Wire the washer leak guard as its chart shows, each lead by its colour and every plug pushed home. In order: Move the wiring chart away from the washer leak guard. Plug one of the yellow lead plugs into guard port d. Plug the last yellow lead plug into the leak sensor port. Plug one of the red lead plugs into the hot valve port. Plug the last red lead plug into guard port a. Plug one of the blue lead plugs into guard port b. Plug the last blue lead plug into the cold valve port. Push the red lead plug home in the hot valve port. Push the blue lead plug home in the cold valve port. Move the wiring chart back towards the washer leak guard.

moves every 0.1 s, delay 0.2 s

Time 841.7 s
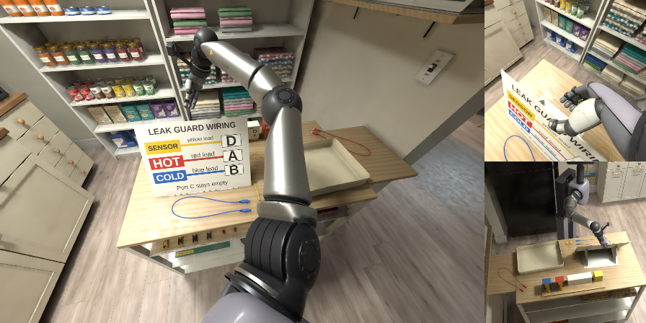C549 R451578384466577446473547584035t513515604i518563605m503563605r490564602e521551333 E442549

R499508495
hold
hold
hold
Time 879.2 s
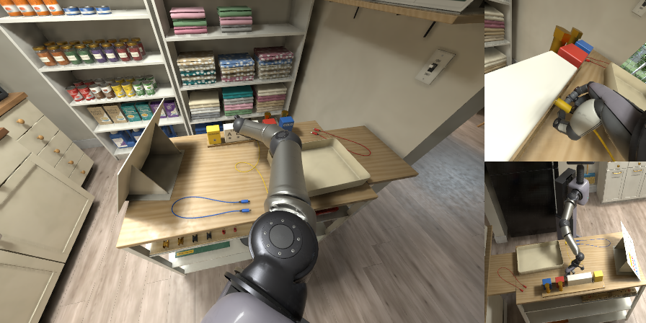C549 R516648420492593536597500523006t515526590i515554592m505537558r492534552e530582335 E442549

hold
R500496497t500501500i500499500
R502487492501501501500t500501500m500500501
R504477485500503502500
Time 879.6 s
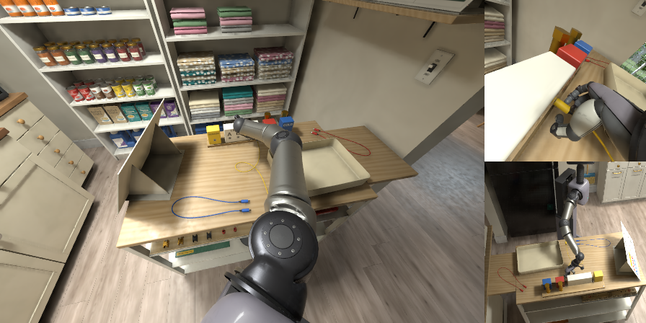C549 R516648420492593536597500523013t514521590i515557592m505536562r492534555e530582336 E442549

R505468476500508505500
R505466469499513507500
R505468466498518509500
R504473466498520510500
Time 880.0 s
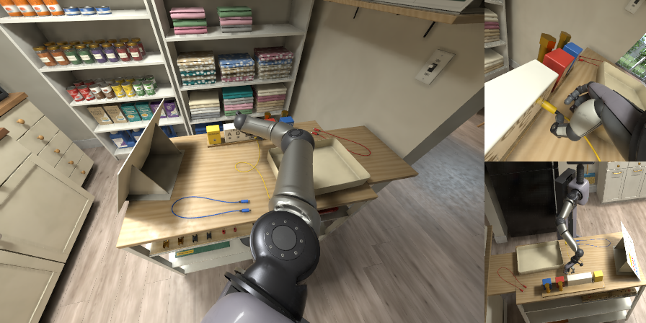C549 R518639413490592537599505515012t514522591i514557591m505536563r492534555e540578333 E442549

R503479468498521511500
R503483469499521511500
R503485470499521510500
R502487470499522510500
